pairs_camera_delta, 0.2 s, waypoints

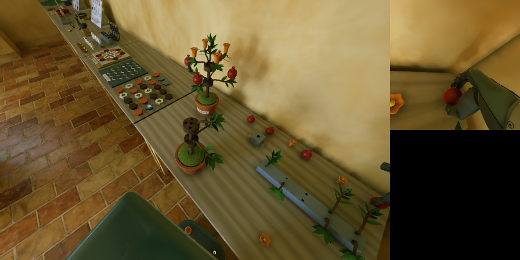R 761 294 576, 1 61 79, 100 -6 4, 41, tips 15 15 124, 24 70 125, 6 71 125, -10 41 57, -22 41 52. Base. Camera 1513, -1 -61 -79

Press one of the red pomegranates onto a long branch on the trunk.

position x=-23 y=-33 z=-4 rotation rx=+0.0 ry=-1.9 rz=-2.3 grip=-14 thumb thumb_x=+2 thumb_y=+21 thumb_z=-4 index index_x=-1 index_y=-11 index_z=-3 middle middle_x=+0 middle_y=-10 middle_z=-3 ring ring_x=+0 ring_y=+0 ring_z=+0 little little_x=+0 little_y=+0 little_z=+0 | base forward=+0 left=+0 turn_left=+0.0
